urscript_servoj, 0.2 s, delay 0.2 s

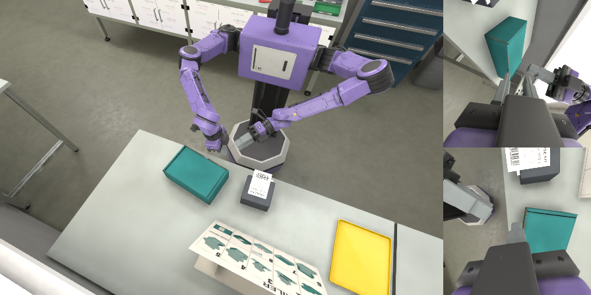R joints 103 18 81 60 -34 -100 -25, 613 -55 169, -3 25 -97, 99 11 0, 0. L joints 126 29 41 121 -20 38 37, 547 -8 154, 70 -63 -34, 31 -17 94, 30. Torso joints 698. Base. Camera 1023 127 958, -47 -21 -86, -38 93 -2
servoj([1.7957, 0.3088, 1.4136, 1.0422, -0.5878, -1.7532, -0.4282]) # right
rq_move(255) # right
servoj([2.1937, 0.5030, 0.7202, 2.1147, -0.3506, 0.6608, 0.6487]) # left
rq_move(174) # left
set_torso([0.698])
set_base([0.000, 0.000, 0.0000])

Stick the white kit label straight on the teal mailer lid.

servoj([1.7946, 0.3096, 1.4134, 1.0439, -0.5891, -1.7515, -0.4286]) # right
servoj([2.1164, 0.4356, 0.6788, 2.1712, -0.3332, 1.2780, 0.4521]) # left
set_base([0.000, 0.000, -0.0003])
